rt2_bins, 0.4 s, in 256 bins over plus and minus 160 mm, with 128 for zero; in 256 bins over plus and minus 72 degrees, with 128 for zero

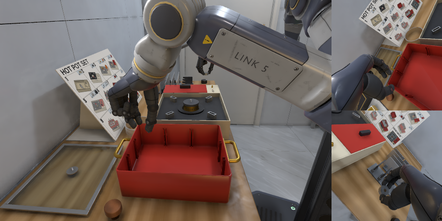R 455 -312 109, 0 0 -100, 80 61 0, 20, tips 15 29 124, 24 64 125, 6 64 125, -10 42 57, -22 41 52. L 383 430 192, 0 0 -100, -97 26 0, 24, tips 15 -27 124, 24 -66 125, 7 -66 125, -10 -40 66, -21 -39 60. Base. Camera 161 735 399, 42 -80 -43, -89 -45 -5

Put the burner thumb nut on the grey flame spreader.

0 118 204 135 128 128 133 242 128 128 128 128 128 128 128 128 128 128 128 128 128 128 128 128 128 128 128 128 128 190 128 128 128 128 128 128 128 128 128 128 128 128 128 128 128 128 128 128
